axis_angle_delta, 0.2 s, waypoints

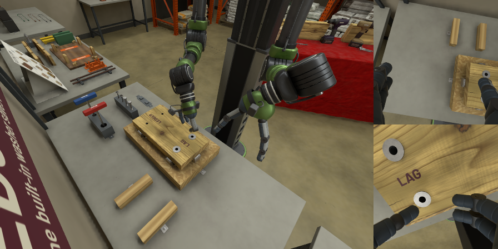R 460 76 958, 0 0 -100, -34 -94 0, 44, tips 0 -31 129, 12 30 131, -12 30 131. L 509 328 1132, 47 4 -88, 9 -100 0, 126, tips 0 75 145, 12 -73 147, -12 -74 147. Base. Camera 834 429 1525, -49 -47 -73, -71 71 2

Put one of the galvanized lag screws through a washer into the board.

right position: 0.0 -0.2 0.1; rotation: -0.63 -0.09 -0.77 0.2; gripper: 5.9; thumb: 0.0 -1.3 1.0; index: 0.0 1.3 0.9; middle: 0.0 1.3 0.9
left position: 0.0 0.1 0.0; rotation: -0.50 0.81 -0.30 0.8; thumb: 0.0 0.0 0.0; index: 0.0 0.0 -0.1; middle: 0.0 0.0 0.0
base: 0.0 0.0 0.0
